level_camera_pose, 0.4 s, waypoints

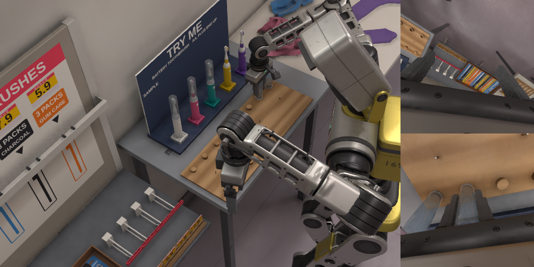R 104 1462 1388, 0 100 0, -60 0 -80, 28. L 6 1038 683, 0 100 0, -27 0 -96, 110. Base. Camera 1514, -6 77 63, 100 8 0
R526866597500600500440500420028 L501759421500600500473500404110 B500500500

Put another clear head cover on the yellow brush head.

R526859597500600500440500420026
